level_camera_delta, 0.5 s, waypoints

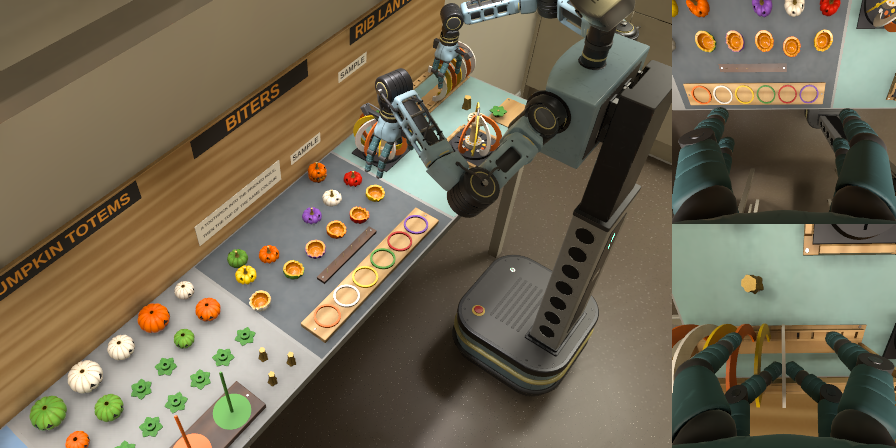R 344 1380 1878, 0 100 0, -63 0 -77, 87, tips 19 -52 131, 19 51 131, -19 8 130, -19 -9 129. L 118 1174 1262, 0 100 0, 64 0 76, 112, tips 19 66 131, 19 -66 131, -19 -66 131, -19 66 131. Base. Camera 1514, -1 75 66, 100 2 0

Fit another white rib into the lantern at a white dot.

R501457499500500500499i500500500m500495497r500505497 B500500500
